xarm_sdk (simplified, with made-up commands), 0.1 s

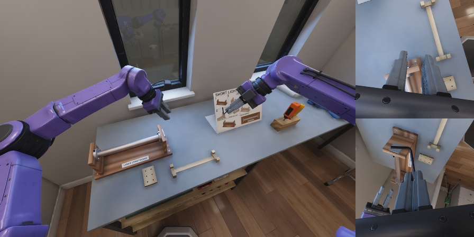R 538 -217 406, 5 58 -82, -72 -54 -43, 3. L 555 50 363, 10 -48 -87, -98 9 -16, 26. Base. Head 0 45. Camera 132 0 759, 71 0 -71, 0 -100 0
right.set_servo_cartesian([538.5, -216.8, 405.7, -152.5, 23.0, -41.6])
right.set_gripper_position(27)
left.set_servo_cartesian([554.8, 49.9, 363.3, -169.5, -27.7, -100.1])
left.set_gripper_position(237)
base.move(0.0, 0.0, 0.0)
head.move(0.0, 45.0)

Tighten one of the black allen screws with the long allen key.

right.set_servo_cartesian([540.9, -186.1, 410.7, -155.9, 40.5, -54.0])
right.set_gripper_position(2)
left.set_servo_cartesian([539.9, 31.8, 414.7, -175.3, -36.6, -75.2])
base.move(-0.1, 0.0, 0.0)
